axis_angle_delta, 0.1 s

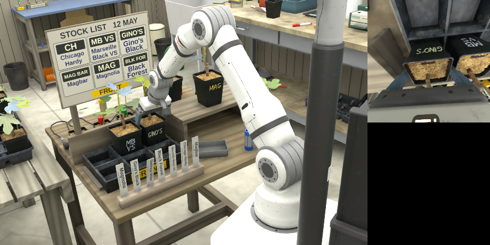R 698 -175 124, 44 -10 -89, 31 95 5, 103. Base. Camera -315 814 822, 58 -68 -45, -78 -62 -7

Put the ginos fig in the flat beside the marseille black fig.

position: -1.0 0.3 1.7; rotation: -0.11 0.41 0.91 0.9; gripper: 10.3
base: 0.0 0.0 0.0
